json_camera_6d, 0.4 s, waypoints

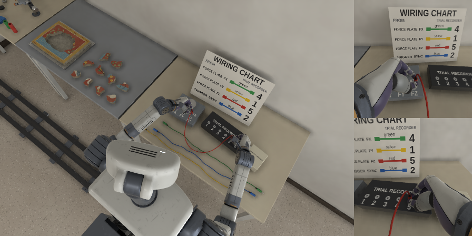R 313 115 1321, -40 -6 92, 78 -55 30, 0, tips 15 37 124, 16 56 126, 6 45 62, -10 43 56, -22 41 51. L 78 -38 1339, 54 56 63, -36 83 -43, 0, tips 14 -35 124, 17 -57 126, 6 -44 64, -10 -41 57, -22 -41 52. Base. Camera 2087, 2 -44 -90
{"right": {"position": [0.313, 0.115, 1.321], "rotation": [-0.484, -0.835, -0.260, 0.781, -0.547, 0.303], "gripper": 0.000, "thumb": [0.015, 0.037, 0.124], "index": [0.016, 0.056, 0.126], "middle": [0.006, 0.045, 0.062], "ring": [-0.010, 0.043, 0.056], "little": [-0.022, 0.041, 0.051]}, "left": {"position": [0.078, -0.038, 1.339], "rotation": [0.763, -0.008, -0.646, -0.360, 0.826, -0.435], "gripper": 0.000, "thumb": [0.014, -0.035, 0.124], "index": [0.017, -0.057, 0.126], "middle": [0.006, -0.044, 0.064], "ring": [-0.010, -0.041, 0.057], "little": [-0.022, -0.041, 0.052]}, "base": [0.000, 0.000, 0.000]}

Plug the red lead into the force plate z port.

{"right": {"position": [0.311, 0.120, 1.334], "rotation": [-0.484, -0.836, -0.260, 0.780, -0.546, 0.305], "gripper": 0.000, "thumb": [0.020, 0.066, 0.111], "index": [0.022, 0.027, 0.111], "middle": [0.006, 0.045, 0.063], "ring": [-0.011, 0.043, 0.056], "little": [-0.021, 0.041, 0.051]}, "left": {"position": [0.078, -0.038, 1.339], "rotation": [0.763, -0.008, -0.646, -0.360, 0.825, -0.435], "gripper": 0.001, "thumb": [0.016, -0.046, 0.121], "index": [0.018, -0.048, 0.123], "middle": [0.006, -0.044, 0.065], "ring": [-0.010, -0.041, 0.057], "little": [-0.021, -0.040, 0.052]}, "base": [0.000, 0.000, 0.000]}
